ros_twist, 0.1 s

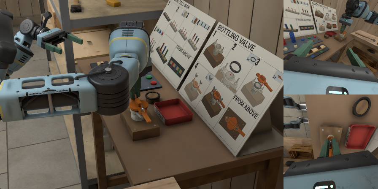R 539 -31 102, 1 -1 -100, 96 30 0, 12. L 390 335 156, 63 -76 -15, -77 -64 1, 110. Base. Camera 227 -1070 691, 27 83 -48, 95 -32 -2

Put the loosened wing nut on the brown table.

right_twist: {linear: {x: 0.000, y: 0.000, z: 0.000}, angular: {x: 0.03, y: 0.03, z: 1.76}}
right_gripper: {position: 0.000}
left_twist: {linear: {x: 0.000, y: 0.000, z: 0.000}, angular: {x: 0.00, y: 0.00, z: 0.00}}
left_gripper: {position: 0.110}
cmd_vel: {linear: {x: 0.000, y: 0.000}, angular: {z: 0.00}}
